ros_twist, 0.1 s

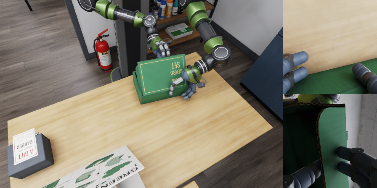R 487 18 988, 99 0 17, -17 0 99, 6, tips 0 -6 143, 12 17 148, -12 17 147. L 637 42 886, 19 -46 -87, -17 -88 43, 60, tips 0 39 145, 12 -37 146, -12 -37 146. Base. Camera 1004 -257 1517, -54 17 -82, 28 96 1

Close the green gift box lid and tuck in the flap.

right_twist: {linear: {x: -0.002, y: 0.001, z: -0.021}, angular: {x: 0.01, y: 0.55, z: 0.02}}
right_gripper: {position: 0.011}
right_thumb: {thumb_x: 0.000, thumb_y: -0.081, thumb_z: 0.011}
right_index: {index_x: 0.000, index_y: 0.049, index_z: 0.002}
right_middle: {middle_x: 0.000, middle_y: 0.055, middle_z: 0.002}
left_twist: {linear: {x: 0.000, y: 0.000, z: 0.000}, angular: {x: 0.00, y: 0.00, z: 0.00}}
left_gripper: {position: 0.060}
left_thumb: {thumb_x: 0.000, thumb_y: 0.000, thumb_z: 0.000}
left_index: {index_x: 0.000, index_y: 0.000, index_z: 0.000}
left_middle: {middle_x: 0.000, middle_y: 0.000, middle_z: 0.000}
cmd_vel: {linear: {x: 0.000, y: 0.000}, angular: {z: 0.00}}
